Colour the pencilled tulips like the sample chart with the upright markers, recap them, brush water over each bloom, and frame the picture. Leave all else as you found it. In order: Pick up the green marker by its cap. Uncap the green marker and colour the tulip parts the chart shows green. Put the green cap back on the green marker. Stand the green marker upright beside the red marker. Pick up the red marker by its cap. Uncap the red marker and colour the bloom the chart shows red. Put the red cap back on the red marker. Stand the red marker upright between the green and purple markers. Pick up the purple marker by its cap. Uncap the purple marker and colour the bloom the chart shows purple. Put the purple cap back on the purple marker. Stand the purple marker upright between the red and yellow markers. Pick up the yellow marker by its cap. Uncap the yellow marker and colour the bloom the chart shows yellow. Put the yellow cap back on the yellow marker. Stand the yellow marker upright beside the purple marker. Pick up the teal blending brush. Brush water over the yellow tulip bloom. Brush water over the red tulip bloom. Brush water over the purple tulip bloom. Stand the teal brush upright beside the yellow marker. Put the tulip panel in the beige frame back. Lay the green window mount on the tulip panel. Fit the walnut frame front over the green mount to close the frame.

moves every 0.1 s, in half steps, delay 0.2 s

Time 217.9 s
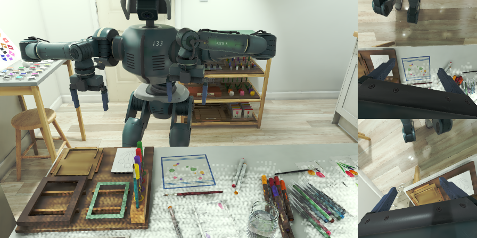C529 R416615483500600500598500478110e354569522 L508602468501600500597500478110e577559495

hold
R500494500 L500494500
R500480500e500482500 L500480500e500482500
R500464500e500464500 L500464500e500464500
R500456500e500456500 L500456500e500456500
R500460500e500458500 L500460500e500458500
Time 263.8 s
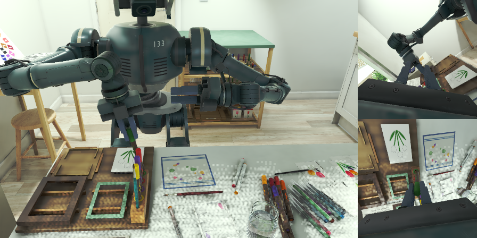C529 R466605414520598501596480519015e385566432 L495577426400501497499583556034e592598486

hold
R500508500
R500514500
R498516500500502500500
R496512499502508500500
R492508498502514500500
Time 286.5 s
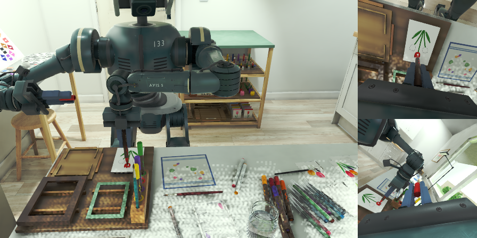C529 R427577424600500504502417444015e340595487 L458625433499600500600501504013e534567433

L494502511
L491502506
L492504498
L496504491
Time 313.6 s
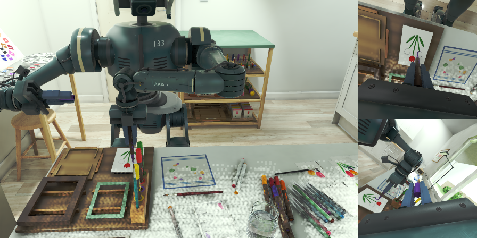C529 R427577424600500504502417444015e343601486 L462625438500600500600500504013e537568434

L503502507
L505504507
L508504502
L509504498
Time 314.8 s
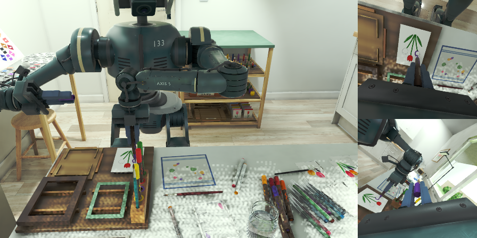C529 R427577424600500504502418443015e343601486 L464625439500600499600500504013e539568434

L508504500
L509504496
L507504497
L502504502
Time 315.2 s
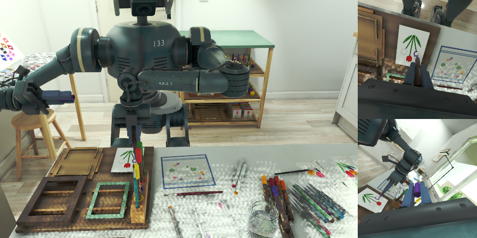C529 R427577424600500504502417444015e343601486 L465625439499600499600501504013e540568434

L501502506
L500502510
L498502512
L495502513
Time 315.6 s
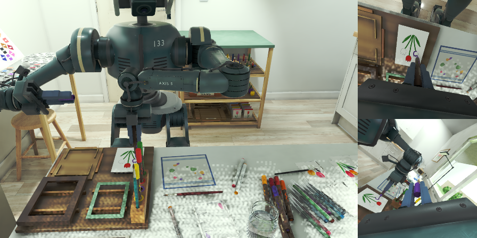C529 R427577424600500504502418443015e343601486 L465625439500600499600500504013e540568435

L495502513
L493502513
L492504509
L491504506
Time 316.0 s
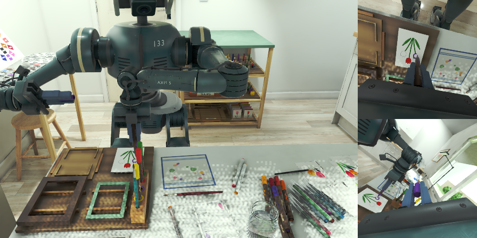C529 R427577424600500504502418444015e343601486 L464625442500600499600500504013e539568434

L491504502
L492504500
L494504501
hold
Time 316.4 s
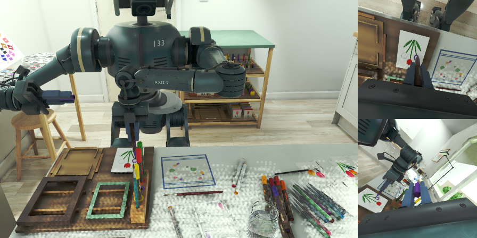C529 R427577424600500504502417444015e343601486 L463625443501600499600499504013e537568434

hold
L495504495
L492504490
L493504486
L496504487
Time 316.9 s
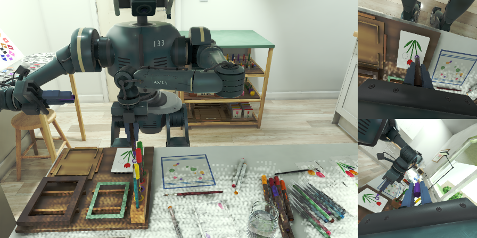C529 R427577424600500504502417444015e343601486 L462625442501600500600499504013e537568434

L501504486
L506504483
L509504487
L509504496
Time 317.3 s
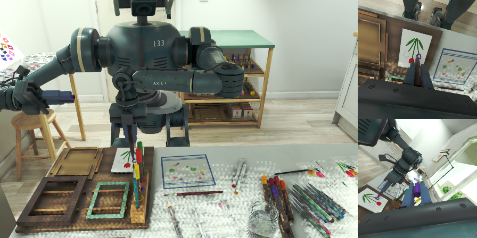C529 R427577424600500504502417444015e343601486 L462625440500600501600500504013e536569434

L510504502
L513504505
L513504505e506490501
L509502506e504492501
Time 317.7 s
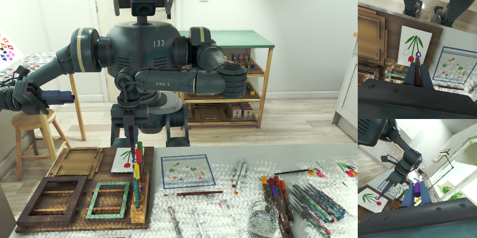C529 R427577424600500504502418444015e343601486 L463625439499600500600501504013e538569434

L502502509
L498502512
L493502513
L491504513
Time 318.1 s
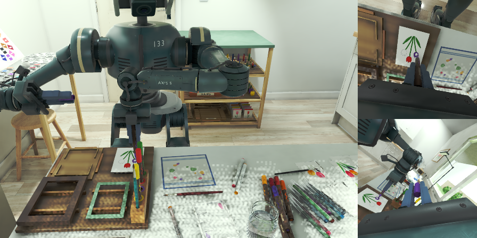C529 R427577424600500504502418443015e343601486 L465625440500600499600500504013e540568434

L491504506
L490504500
L491504494
L494504489
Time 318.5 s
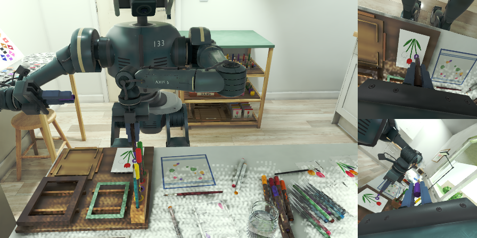C529 R427577424600500504502417444015e343601486 L463625442501600499600499504013e538567434

L499504485
L501504486
L506504491
L509504496
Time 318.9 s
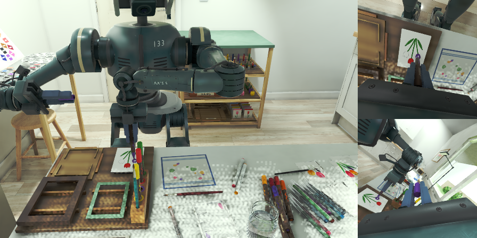C529 R427577424600500504502417444015e343601486 L462625441500600501600500504013e537568434

L510504500
L509502506
L504502509
L498502512
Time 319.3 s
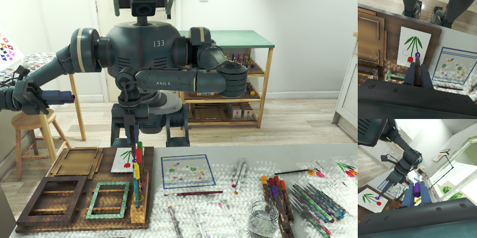C529 R427577424600500504502418444015e343601486 L463625440499600500600501504013e539568434

L492504509
L491504504
L493504496
L496504491
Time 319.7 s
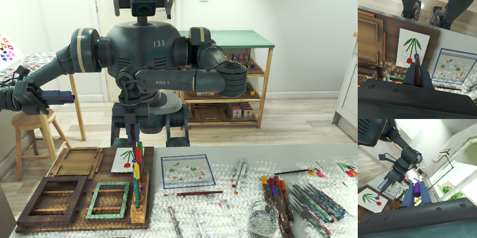C529 R427577424600500504502418444015e343601486 L463625441501600499600499504013e538568434

L500504490
L504504491
L507504497
L505502503
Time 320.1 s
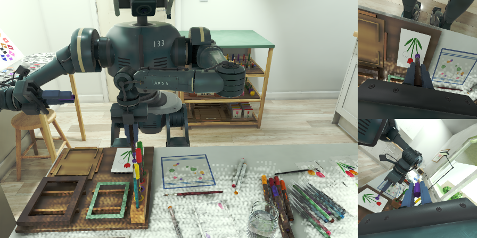C529 R427577424600500504502417444015e343601486 L463625441500600501600500504013e537568434

L499502506
L495504505
L494504501
L496502499
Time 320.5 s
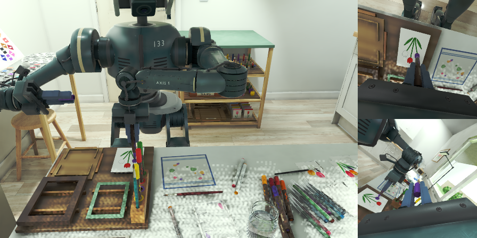C529 R427577424600500504502418443015e343601486 L463625441500600499600500504013e538568434

L498498500
L500492500
hold
L500496500
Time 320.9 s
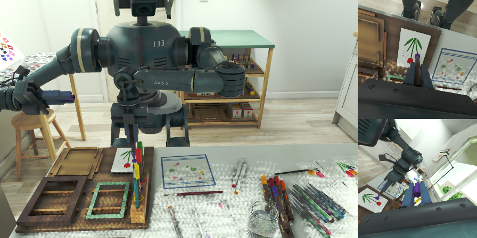C529 R427577424600500504502418444015e343601486 L463625441501600500600499504013e537568434

hold
hold
L500486500
L500472500501498504500
L503456496504496513500
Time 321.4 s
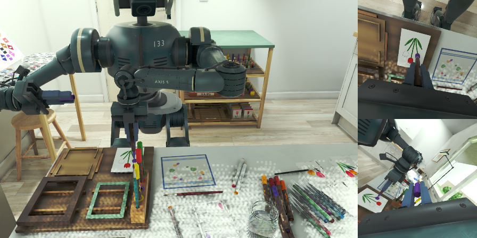C529 R427577424600500504502418444015e343601486 L463624441500600500600500504013e538568434

L505448493507492524500
L509450487511488537500
L509456485513486547500
L509458484514486552500e594534539
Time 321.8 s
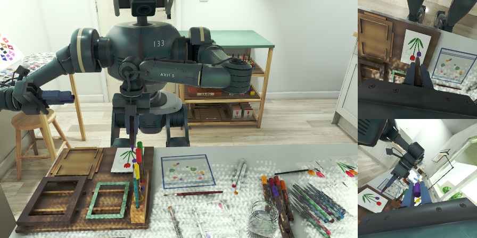C529 R427577424600500504502418444015e343601486 L463615440491600502599509507013e543566435

L510456482514486552500
L512456482514484552500
L512456482514484554500
R504500501 L512454482514484554500
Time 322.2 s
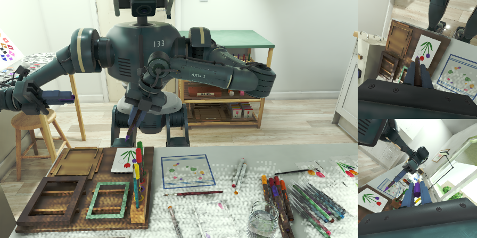C529 R427577424600500504502418443015e343601486 L465607437459591508590539518013e562573443

R510500500 L514452480514484552500
R531500500 L514452480514484552500
R553500502 L515452478514484552500
R573500502 L516450479514484554500
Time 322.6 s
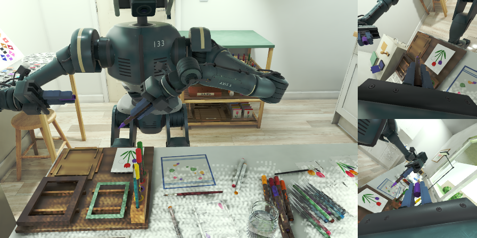C529 R428577424600500504502417444015e343601486 L468596433423563510562570536013e576583455

R581498504 L518450479514484554500
R565498503 L518452479513486549500
R538500502 L516456481511488545500
R516502499 L513468486509490535500e502534529
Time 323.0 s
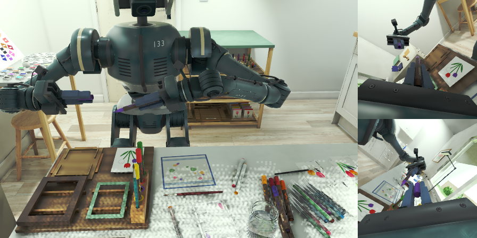C529 R442577424600500504502417444015e348605479 L471585428404528504526583549013e583593466

R506500499 L508480491505494524500e500520518
L503490495504496511500e500510508
Le500504502
L500500500500500500500
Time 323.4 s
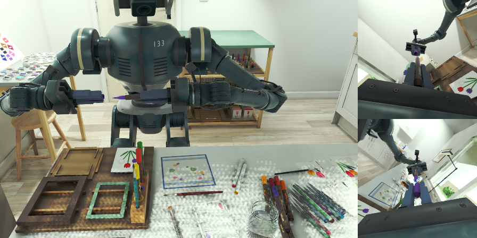C529 R448577424600500504502417444015e350606476 L474578425400503497501583556013e584600472

L500500502
hold
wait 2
R506500501
R512500500
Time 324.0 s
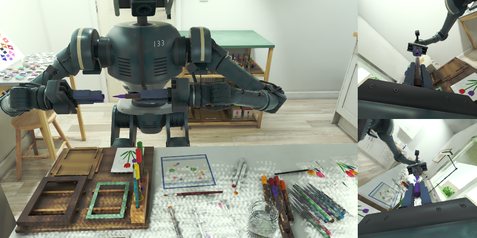C529 R448577424600500504502417444015e350606476 L474577425400501497499582557013e584600473

R522500500
R529500500
R533500500
R532500502
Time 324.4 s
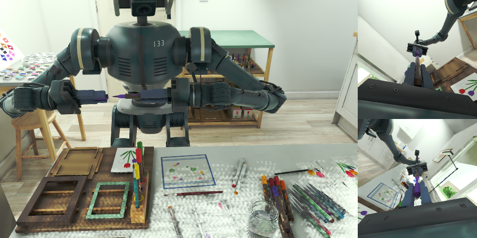C529 R451577424600500504502417444015e351607475 L474577425400501497499582557013e584600473

R530500502
R531500500
R531498500
R528500502
